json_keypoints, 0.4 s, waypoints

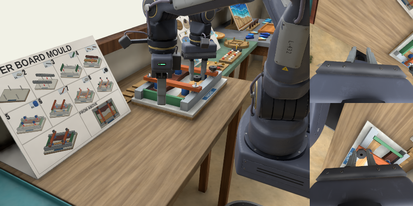R 365 -24 130, 0 0 -100, 79 61 0, 29. L 330 298 192, 0 0 -100, 48 -88 0, 31. Base. Camera 5 892 515, 45 -77 -45, -86 -50 0
{"right": {"points": [365.3, -24.0, 249.7, 345.8, -39.2, 129.8, 384.4, -9.4, 129.6]}, "left": {"points": [330.3, 298.5, 312.3, 342.6, 276.0, 192.4, 318.2, 320.5, 192.2]}, "base": [0.0, 0.0, 0.000]}

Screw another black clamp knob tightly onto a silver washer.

{"right": {"points": [372.7, -33.3, 242.2, 364.6, -39.7, 122.3, 380.5, -27.4, 122.2]}, "base": [0.1, 0.0, 0.000]}
